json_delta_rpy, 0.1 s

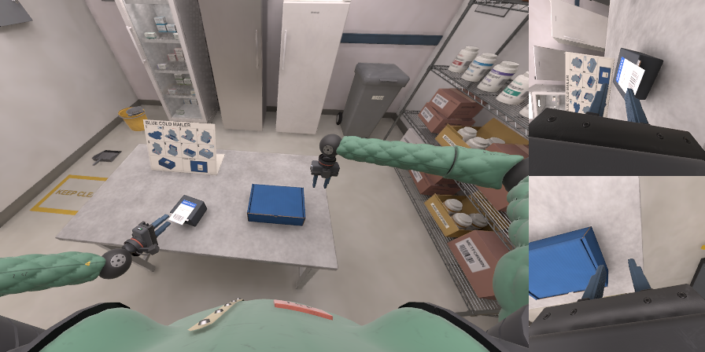R 645 -257 167, -17 1 -99, -9 -100 0, 40. L 481 412 131, 88 -32 -34, -32 12 -94, 31. Base. Head 0 49. Camera 139 2 812, 66 0 -75, 0 -100 0

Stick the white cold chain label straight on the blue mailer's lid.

{"left": {"position": {"x": 0.0, "y": -0.3, "z": -5.7}}}
